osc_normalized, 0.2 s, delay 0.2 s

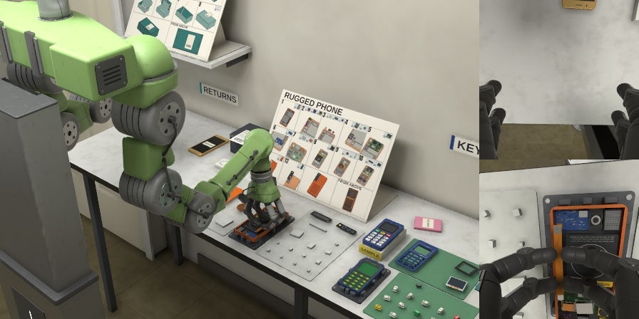R 470 -178 27, -5 -14 -99, 0 99 -14, 2, tips 18 -9 130, 18 9 130, -18 9 131, -18 -9 131. L 532 357 164, 0 0 -100, 0 -100 0, 126, tips 18 74 147, 18 -74 147, -18 -74 147, -18 74 147. Base. Camera -617 -1088 1077, 63 59 -50, 66 -75 -3

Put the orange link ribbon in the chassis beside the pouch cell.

[-0.001, -0.004, -0.026, 0.013, 0.000, -0.002, 1.00, 0.000, 0.000, 0.000, 0.000, 0.000, 0.000, 0.000, 0.000, 0.000, 0.000, 0.000, 0.000, 0.000, 0.000, 0.000, 0.000, 0.000, 0.000, -1.00, 0.000, 0.000, 0.000, 0.000, 0.000, 0.000, 0.000, 0.000, 0.000, 0.000, 0.000, 0.000, 0.000, 0.000, 0.000]
